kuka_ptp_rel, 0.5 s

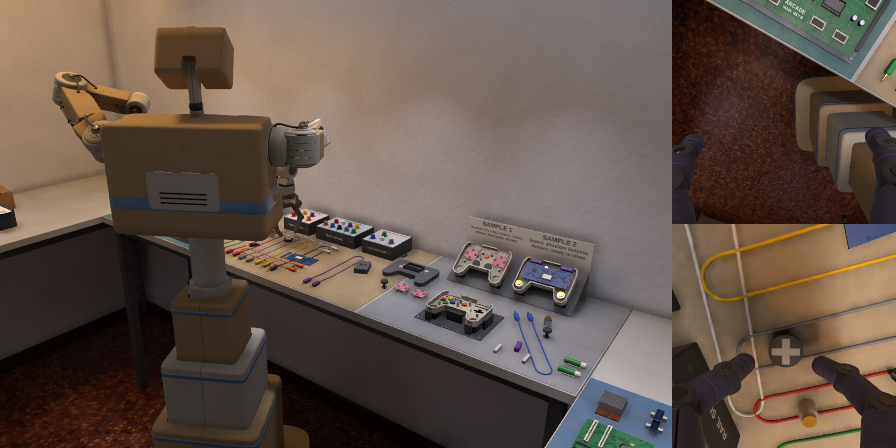R joints 87 0 -116 56 -66 11 16, 458 -127 39, 0 0 -100, -68 73 -1, 46, tips 0 -32 146, 0 31 147. L joints 127 47 -125 128 -70 15 -105, 316 316 201, 0 0 -100, 0 -100 0, 126, tips 0 75 146, 0 -74 147. Torso joints 586. Base. Camera -1447 -594 793, 93 14 -35, 15 -99 0

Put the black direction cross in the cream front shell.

R: PTP_REL {A1 -2.60, A2 -0.65, A3 -1.07, A4 -2.17, A5 1.87, A6 -0.78, A7 -0.84}
R: GRIP(26.0)
R: SET_thumb({thumb_x 0.0, thumb_y 9.9, thumb_z 0.0})
R: SET_index({index_x 0.0, index_y -11.3, index_z 0.0})
